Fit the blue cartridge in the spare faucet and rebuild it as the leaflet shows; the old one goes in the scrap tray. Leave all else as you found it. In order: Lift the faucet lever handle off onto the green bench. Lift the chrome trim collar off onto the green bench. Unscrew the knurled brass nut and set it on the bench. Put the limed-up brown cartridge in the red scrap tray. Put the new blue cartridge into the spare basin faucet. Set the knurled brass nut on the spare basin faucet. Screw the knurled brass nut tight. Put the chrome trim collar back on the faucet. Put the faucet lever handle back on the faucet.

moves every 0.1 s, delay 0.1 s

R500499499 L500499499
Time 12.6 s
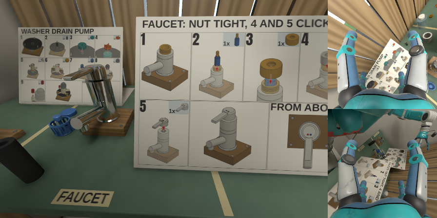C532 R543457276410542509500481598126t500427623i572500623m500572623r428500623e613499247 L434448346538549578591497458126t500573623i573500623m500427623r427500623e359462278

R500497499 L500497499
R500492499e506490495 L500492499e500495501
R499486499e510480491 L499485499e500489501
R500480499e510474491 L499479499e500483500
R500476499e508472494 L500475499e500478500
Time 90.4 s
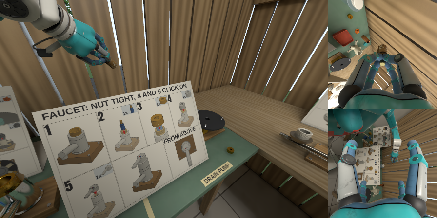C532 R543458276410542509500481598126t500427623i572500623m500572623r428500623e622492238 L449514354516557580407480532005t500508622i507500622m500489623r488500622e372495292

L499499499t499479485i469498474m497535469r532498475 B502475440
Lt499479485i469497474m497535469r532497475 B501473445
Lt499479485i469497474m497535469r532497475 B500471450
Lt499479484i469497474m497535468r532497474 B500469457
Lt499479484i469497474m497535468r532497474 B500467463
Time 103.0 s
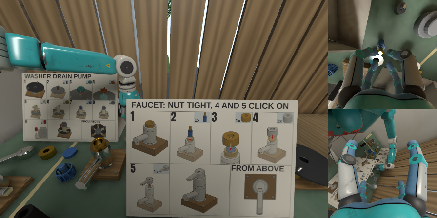C532 R543458276410542508500481598126t500427623i572500623m500572623r428500623e622492239 L464575355500600500543500590031t500522623i523500623m500478623r477500623e409502312

hold
L499499500
L498501500
L496508499
L495514499
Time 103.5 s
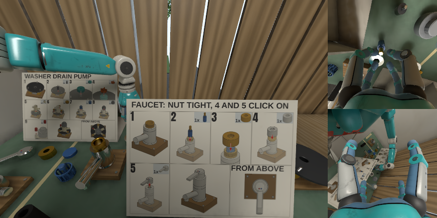C532 R543458276410542508500481598126t500427623i572500623m500572623r428500623e622492239 L463576355500600500542500591031t500522623i523500623m500478623r477500623e409503311

L497515499
L500512499
L500509500
L500507500
L500504499
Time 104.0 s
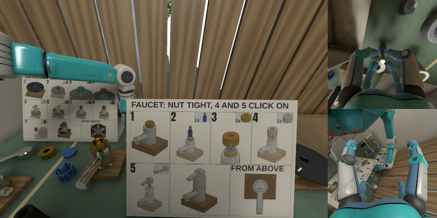C532 R543458276410542508500481598126t500427623i572500623m500572623r428500623e622492239 L462583356500600500542500591031t500522623i523500623m500478623r477500623e411506310

hold
hold
hold
Lt500494500i495500500m500505500r505500500
hold
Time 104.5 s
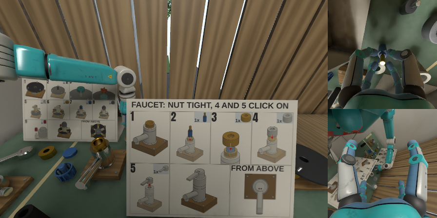C532 R543458276410542508500481598126t500427623i572500623m500572623r428500623e622492239 L462584355500600500543500591030t500521623i522500623m500478623r478500623e411506310

Lt500494500i495500500m500505500r505500500
Lt500494500i495500500m500506500r505500500
Lt500495500i495500500m500505500r505500500
Lt500494500i495500500m500506500r505500500
Lt500494500i495500500m500506500r505500500
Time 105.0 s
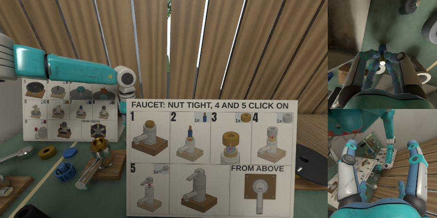C532 R543458276410542508500481598126t500427623i572500623m500572623r428500623e622492239 L462584355500600500543500591013t500512624i515500623m500486624r485500623e411506310

Lt500494500i495500500m500506500r505500500
Lt500499500i494500500m500501500r505500500
Lt500500499i494500500m500501499r502500500
Lt500490495i489500494m500514493r511500494
Lt500477485i473500479m500532478r529500479
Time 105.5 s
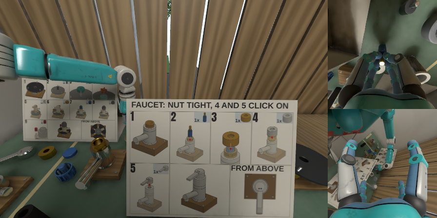C532 R543458276410542508500481598126t500427623i572500623m500572623r428500623e622492239 L462584355500600500543500591009t500510624i510500624m500488624r488500624e411506310

L499499499t500468473i462500460m500542459r540500460
Lt500467470i460500455m500544453r541500455
Lt500468471i461500457
Lt500470473i462500458r540500457
L500493499501501500500
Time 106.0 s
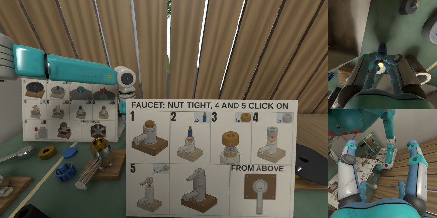C532 R543458276410542508500481598126t500427623i572500623m500572623r428500623e622492239 L462584355500600500543500591005t500506622i508500622m500488624r491500622e411506310

L499482499501502500500m500544453
L498470497500512500500
L495461492500529500500
L493458487500543500500
L491460484500549500500
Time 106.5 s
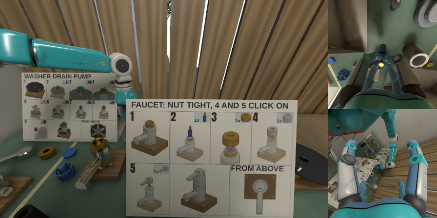C532 R543458276410542508500481598126t500427623i572500623m500572623r428500623e622492239 L460569353500600501574500568005t500506622i508500622m500488624r491500622e403497312

L491464482500552500500
L491468480500553501500
L491471479500553501500
L490473478499553500500
L490475477499553500500
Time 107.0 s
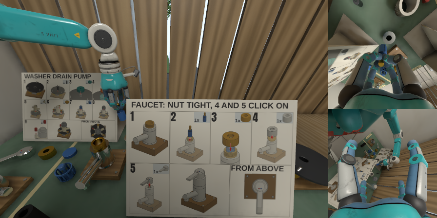C532 R543458276410542508500481598126t500427623i572500623m500572623r428500623e622492239 L456552342500600501597500477005t500506622i508500622m500488624r491500622e392485310

L490477475500553500500
L490480472500553500500
L490482470500553501500
L490486466499552501500t500470474i462499458m500544452r540499456
L490493463499551501500i462499458r540499456
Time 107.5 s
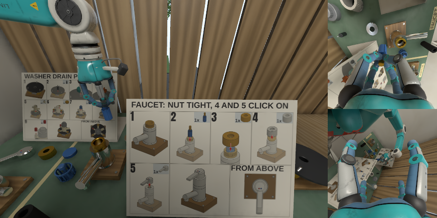C532 R543458276410542508500481598126t500427623i572500623m500572623r428500623e622492239 L451542327500600501535501406005t500506622i508500622m500488624r491500622e383477306

L491502464499545500500i462499458r540499457
L494511469500536500500t500471475i462499458r540499457
L497515479500524500500i462499459r540499457
L499515489499513500500i462498459r540499457
L500511496499505500500i462498459r540498457
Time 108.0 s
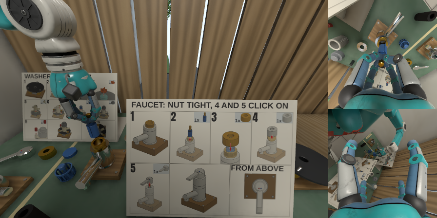C532 R543458276410542508500481598126t500427623i572500623m500572623r428500623e622492239 L448548314500600500478500402005t500506622i508500622m500488624r491500622e378478302

Li462498458r540498457
Li462498458r540498456
Li462498458m499544451r540498456
Li462498458m499544451r540498456
L500500500502500500500i462498458m499544451r540498456
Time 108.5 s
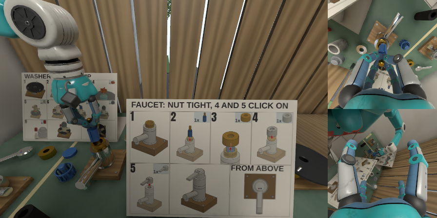C532 R543458276410542508500481598126t500427623i572500623m500572623r428500623e622492239 L448549313500600500477500403005t500506622i508500622m500488624r491500622e379479302

L500501500505501500500i462498458m499544451r540498456
L500502499506501500500i462498458m499544451r540498456
L500502499506501500500i462498458m499544451r540498456
L500501499505501500500t499471476i462498458m499544451r540498456
L500499499503500500500i462498458m499544451r540498456
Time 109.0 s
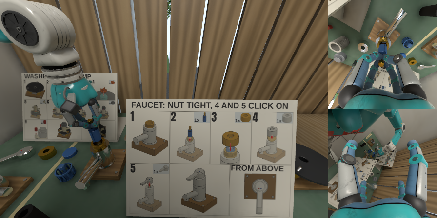C532 R543458276410542508500481598126t500427623i572500623m500572623r428500623e622492239 L448551314500600509476509403005t500506622i508500622m500488624r491500622e378480302

Li462498458m499544451r540498456
L499499499i462498458r540498456
Li462498458m499544450r540498456
L499501499i462498458m499544450r540498456
L500504498i462498458m499544450r540498456
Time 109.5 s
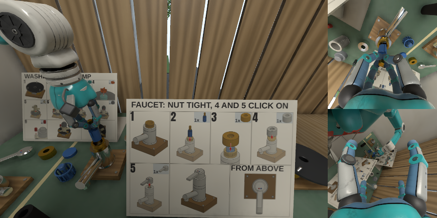C532 R543458276410542508500481598126t500427623i572500623m500572623r428500623e622492239 L448551314500599510476510403005t500506622i508500622m500488624r491500622e378480302

L500506498i462498458m499544450r540498455
L500505499t499472476i462498458m499544450r540498455
L500505500i462498459m499544450r540498456
L500505499t499472477i462497459m499544450r540498456
L500504499t499472477i462497459m499544450r540498456
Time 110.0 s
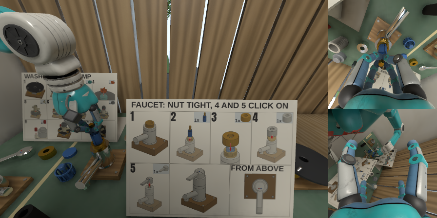C532 R543458276410542508500481598126t500427623i572500623m500572623r428500623e622492239 L448555313500599510476510403005t500506622i508500622m500488624r491500622e379482302

Lt499472477i462497459m499544450r540498456
Lt499472477i462497459m499544450r540498456
Lt499472477i462497458r540498455
Lt499472477i462497458m499544449r540498455
L500501500t499472477i462497458m499544449r540497455
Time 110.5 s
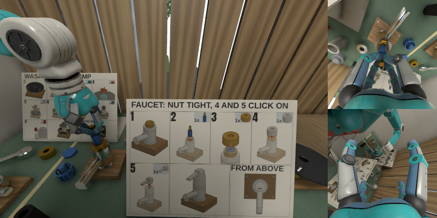C532 R543458276410542508500481598126t500427623i572500623m500572623r428500623e622492239 L448556313500599510476510403005t500506622i508500622m500488624r491500622e379483302

L500506500i462497458m499544449r540497455
L500509499i462497458m499544449r540497455
L500508499t499472478i462497459m499544449r540497455
L500507499t499472478i462497459m499544449r540497455
L500506499t499472478i462497459m499544449r540497455
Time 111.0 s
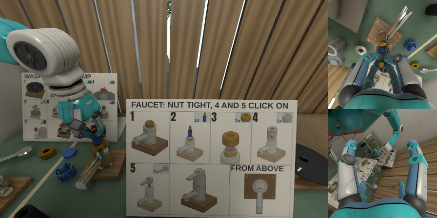C532 R543458276410542508500481598126t500427623i572500623m500572623r428500623e622492239 L448560313499599510476510403005t500506622i508500622m500488624r491500622e379485302

L500503500t499472478i462497459m499544449r540497455
Lt499473478i462497459m499544449r540497455
Lt499473478i462497459m499544449r540497455
Lt499473478i462497459m499544449r540497455
Lt499473478i462497459m499544449r540497455
Lt500485491i476498483m499529479r526498481
Lt500500501i499500500m500501500r501500500
Lt500502500i501500500m500499500r499500500
Lt500502500i502500500m500498500r498500500
Lt500503499i503500499m500497499r498500499
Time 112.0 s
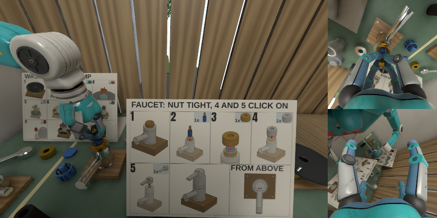C532 R543458276410542508500481598126t500427623i572500623m500572623r428500623e622492239 L448561314499599510476510404010t500509624i510500623m500486625r488500623e379486302

Lt500509499i508500499m500494499r493500499
Lt500519499i518500499m500485498r482500499
Lt500524500i524500501m500479499r476500500
Lt500520500i521500501m500481500
Lr488500501
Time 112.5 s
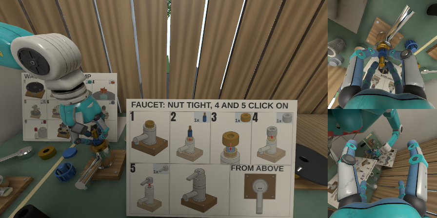C532 R543458276410542508500481598126t500427623i572500623m500572623r428500623e622492239 L448561313499599510476510403046t500530623i528500623m500471623r470500623e379486302

Lt500505500
Lm500498500
L499493499
L499483499
L499476499
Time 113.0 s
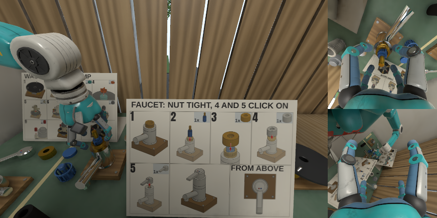C532 R543458276410542508500481598126t500427623i572500623m500572623r428500623e622492239 L447559313499599510476510404062t500537623i538500623m500462623r463500623e379484302

L498476499e496482500
L491480501499497500500
L481486502499494499500
L469496505499491499500
L457506509498488499500
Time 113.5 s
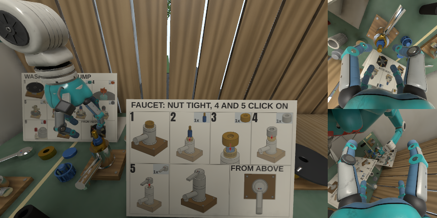C532 R543458276410542508500481598126t500427623i572500623m500572623r428500623e622492239 L442550314500600510482509402062t500538623i538500623m500462623r463500623e372475297

L450517513498484499500
L450528514498482498500
L453536514497481498500
L455540514497480499500
L455542512497481499500
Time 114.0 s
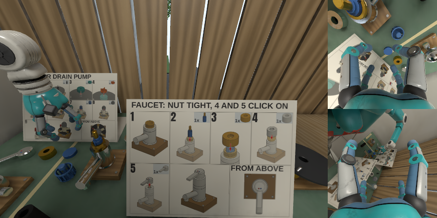C532 R543458276410542508500481598126t500427623i572500623m500572623r428500623e622492239 L416563322500600505513505401062t500538623i538500623m500462623r463500623e364473286

L455541509497483499500
L454536506498485499500
L454530503498488500500
L459521502499492500500
L469513501500495500500
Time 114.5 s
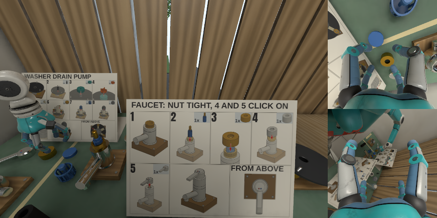C532 R543458276410542508500481598126t500427623i572500623m500572623r428500623e622492239 L391583326500600501540500408062t500538623i538500623m500462623r463500623e362478283

L480506500500497500500
L491502499
hold
hold
hold
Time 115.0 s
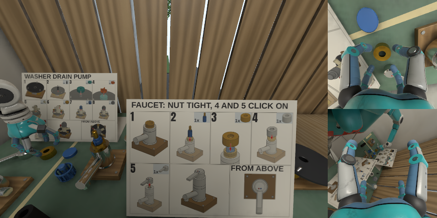C532 R543458276410542508500481598126t500427623i572500623m500572623r428500623e622492239 L384586326500600501543500410062t500538623i538500623m500462623r463500623e361479282

hold
L500506500
L500513500
L500515499499499500500
L500513499e505509506
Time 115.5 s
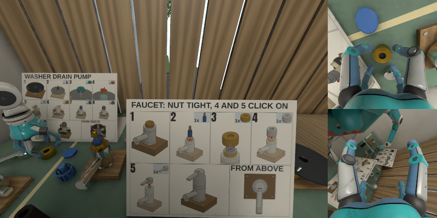C532 R543458276410542508500481598126t500427623i572500623m500572623r428500623e622492239 L384590326500600500543500410062t500538623i538500623m500462623r463500623e362483283

L500510500500500500500
L500507500
L499504499
hold
hold
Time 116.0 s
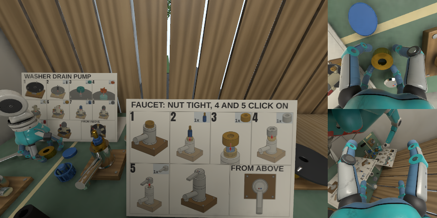C532 R543458276410542508500481598126t500427623i572500623m500572623r428500623e622492239 L384594326500600500544500410062t500538623i538500623m500462623r463500623e364485285

hold
Lt500496500i495500500m500505500r505500500
L500498500
Lt500496500m500505500r505500500
Lt500496500i495500500m500505500r505500500
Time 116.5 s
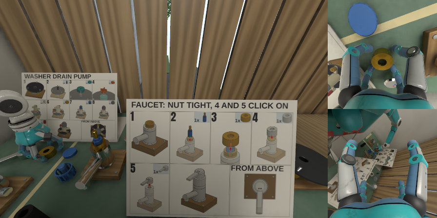C532 R543458276410542508500481598126t500427623i572500623m500572623r428500623e622492239 L384594326500600500544500410055t500534623i534500623m500466623r466500623e364485285

Lt500496500i495500500m500505500r505500500
Lt500496500m500505500r505500500
Lt500496500i495500500m500505500r501500500
Lt500496500i496500500m500500499
Lt500496500i495500500m500500499
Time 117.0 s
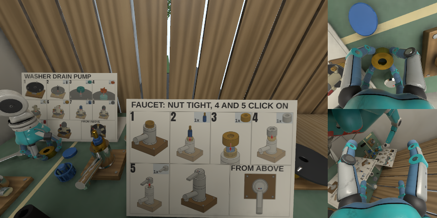C532 R543458276410542508500481598126t500427623i572500623m500572623r428500623e622492239 L384594326500600500544500410045t500529623i529500623m500470624r470500624e364485285

Lt500494498i491500497m500511496r512500496
Lt500481491i472500486m500532485r532500485
Lt500470482i459500471m500545470r544500470
Lt500468479i457500466m500546465r546500464
Lt500469480i458500467m500546465
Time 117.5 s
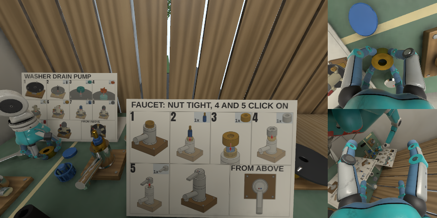C532 R543458276410542508500481598126t500427623i572500623m500572623r428500623e622492239 L384594326500600500544500410040t500525622i525500622m500472622r471500623e364485285

L500493499t500470481i459500468
L500484499500499500500
L503475501500492500500
L507471501500481500500
L513468502500468501500
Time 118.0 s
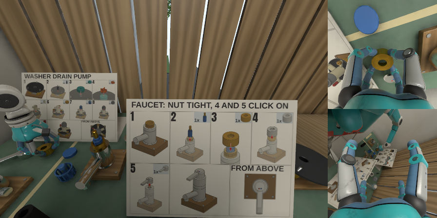C532 R543458276410542508500481598126t500427623i572500623m500572623r428500623e622492239 L385587327500600500551500414039t500524621i524500622m500472622r472500623e362479284

L518465502500458501500
L521463502500451501500
L522465501499448500500
L522468501499446500500
L522470500500446501500i459499469m499546465r546499465
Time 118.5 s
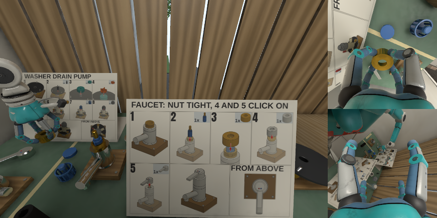C532 R543458276410542508500481598126t500427623i572500623m500572623r428500623e622492239 L396570328500600500598500481039t500524621i524500622m500472622r472500623e361470283

L522472500500446501500i459499469m499546465r546499465
L523473499500446500500i459499469m499546465r546499465
L524474498500446500500i459498469m499546465r546499464
L524476497500446501500i459498469m499546465r546498464
L526477497500446501500i459498469m499546465r546498464e505496508
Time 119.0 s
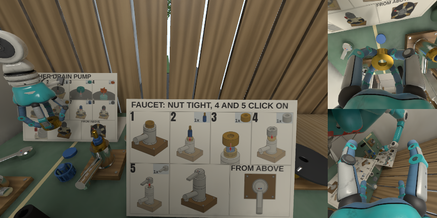C532 R543458276410542508500481598126t500427623i572500623m500572623r428500623e622492239 L408556327500600500569500572039t500524621i524500622m500472622r472500623e362467284

L527478496500445500500i459498469m498546465r546498464
L528480495500445500500i459498469m498546465r546498464
L530482493500446500500i459498469m498546465r546498464
L533483491500446500500i459498469m498546465r546498464
L535487489500446500500i459498469m498546465r546498464
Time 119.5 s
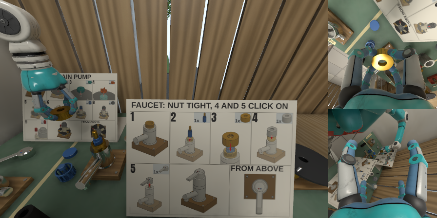C532 R543458276410542508500481598126t500427623i572500623m500572623r428500623e622492239 L424546325500600500477500597039t500524621i524500622m500472622r472500623e366469290

L538493486500446500500t500471482i459498469m498546465r546498464
L540499483500448500500i459498469m498546465r546498464
L537506483500455500500i459498469m498546465r546498464e522521522
L529513484500465500500i459498469m498547464r546498463
L519515488500476499500i459497469m498547464r546498463
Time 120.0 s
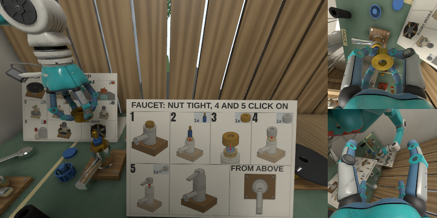C532 R543458276410542508500481598126t500427623i572500623m500572623r428500623e622492239 L444546317500600500409500542039t500524621i524500622m500472622r472500623e377479300

L508514493500487499500i459497469m498547464r546498463
L502509497i459497469m498547464r546498463
L500504499500499500500i459497469m498547464r546498463
Li459497469m498547464r547498463
Li460497469m498547464r547497463
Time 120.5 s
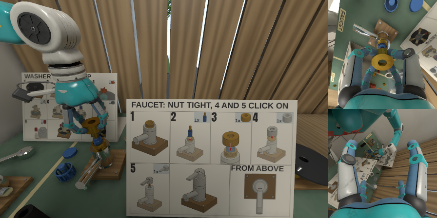C532 R543458276410542508500481598126t500427623i572500623m500572623r428500623e622492239 L448551314500600500403500526039t500524621i524500622m500472622r472500623e378483301

Li460497469m498547464r547497463
L499503498i460497470m498547465r547497463
L498512497i460497470m498547465r547497463
L498519497i460497470m498547464r547497463
L499522498i460497470m498547464r547497463
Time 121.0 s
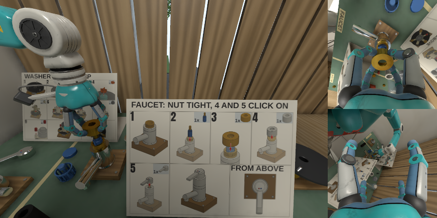C532 R543458276410542508500481598126t500427623i572500623m500572623r428500623e622492239 L447555314500600500404500526039t500524621i524500622m500472622r472500623e378486301

L500520499i460497470m498547465r547497463
L500515500t500472483i460497470m498546465r547497463
L500510500i460497470m498547464r547497462
L500508499i460497470m497547464r547497462
L500505499i460497470m497547464r547497462
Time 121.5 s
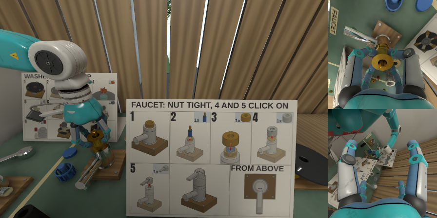C532 R543458276410542508500481598126t500427623i572500623m500572623r428500623e622492239 L447565314500600500404500526039t500525621i524500622m500472622r472500623e379491300

Li460497470m497546465r546497465
Li460497470m497546465r546497465
Li460496471m497546465r546497465
Li460496470m497546464r546497463
L501502499500511500500i460496470m497546464r546497463
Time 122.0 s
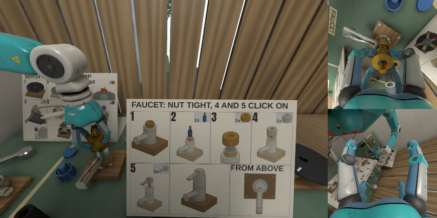C532 R543458276410542508500481598126t500427623i572500623m500572623r428500623e622492239 L447565314500600500404500526039t500525621i524500622m500472622r472500622e379491300

L501502499500533500500i460496470m497546464r546497464
L501502499500548501500i460496471m497546465r546497465e504492506
L501502499500553501500i460496471m497546465r546497465
L501502498499554500500i460496471m497546466r546497465
L501502498499555500500i460496471m497546466r546497464
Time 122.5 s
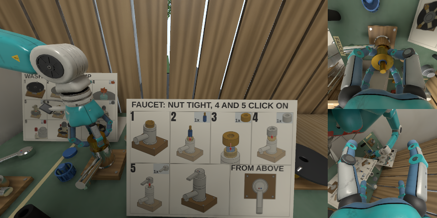C532 R543458276410542508500481598126t500427623i572500623m500572623r428500623e622492239 L447565314500600501443499582039t500525621i525500622m500472622r472500622e380487302

L501502497500555500500i460496471m497546465r546496464
L501502496500555501500i460496471m497546465r546496464e504493505
L501502496499555501500i460496471m497546465r546496464e506493506
L500502496499554501500i460496471m497546465r546496465e503494504
L500502495499554500500i460496471m497546466r546496465e503496503
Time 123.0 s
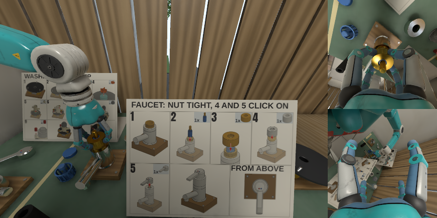C532 R543458276410542508500481598126t500427623i572500623m500572623r428500623e622492239 L447565315500600501538500593039t500525621i525500622m500472622r472500622e382483304

L500502495500555500500i460496471m497546465r545496465e503495503
L499502495500554500500t499472484i460496471m497546465r546496464e503494503
L499502495499554501500i460496471m497546465r546496463
L498501495499554501500i460496471m497546465r546496464
L498501495500555500500i460496471m497546466r546496464
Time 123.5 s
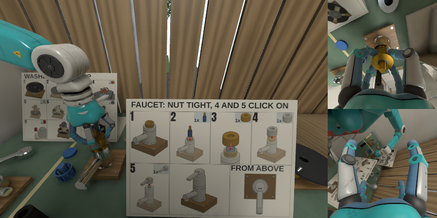C532 R543458276410542508500481598126t500427623i572500623m500572623r428500623e622492239 L448565315500600500598500519039t500525621i525500622m500472622r472500622e383479306

L497500495500554500500i460496471m497546465r545496465
L497499495500554501500i460496471m497546466r546496465e503492503
L497499496499554501500i460495471m497546465r546496463e505491504
L497498496499554501500i460495471m497546465r546496463e503491503
L496497497500554500500i460495471m497546465r546496463e501492501
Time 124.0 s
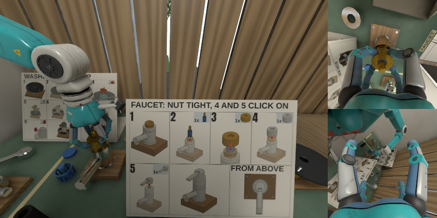C532 R543458276410542508500481598126t500427623i572500623m500572623r428500623e622492239 L448565314500600500570500429039t500525621i525500622m500472622r472500622e385476307

L496496497500555500500i460495471m497546466r546496463e501491501
L496496497500554501500i460495471m497546465r546496463e503492502
L497496498500554501500t499473484i460495471m497546466r547496461e503493502
L497495498500554500500i460495471m497546465r546496462e502493501
L497495498500554500500i460495471m497546465r546496463e503491502
